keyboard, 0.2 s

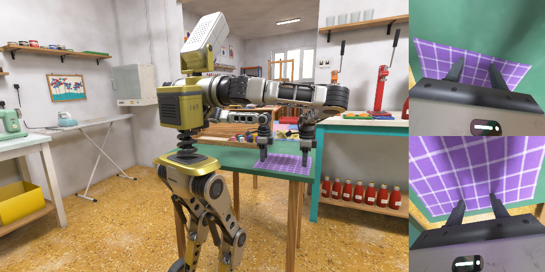R 470 385 957, 0 100 1, 47 -1 88, 56. L 296 386 1052, 0 100 0, 47 0 88, 56. Base. Camera 399, -1 23 97, 100 5 0

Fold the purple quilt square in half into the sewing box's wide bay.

R> f2 L> f2
